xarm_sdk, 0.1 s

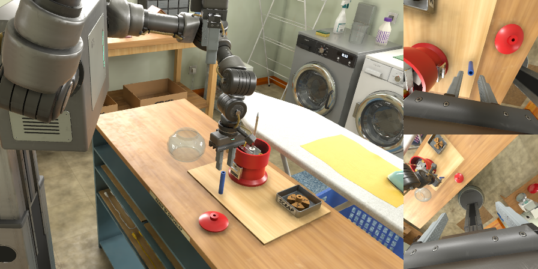R 379 -78 579, 0 0 -100, 0 -100 0, 110. L 495 163 125, 1 0 -100, -87 -50 0, 35. Base. Camera 283 -896 828, 11 87 -49, 99 -7 8
right.set_servo_cartesian([379.2, -77.6, 579.1, -180.0, 0.0, 0.0])
right.set_gripper_position(850)
left.set_servo_cartesian([494.8, 162.5, 125.3, -179.8, -0.3, -60.3])
left.set_gripper_position(268)
base.move(0.0, 0.0, 0.0)

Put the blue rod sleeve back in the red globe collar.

right.set_servo_cartesian([379.3, -77.3, 579.1, -180.0, 0.0, 0.0])
left.set_servo_cartesian([494.9, 162.5, 120.7, -179.9, -0.1, -60.0])
base.move(-0.1, 0.0, 0.0)
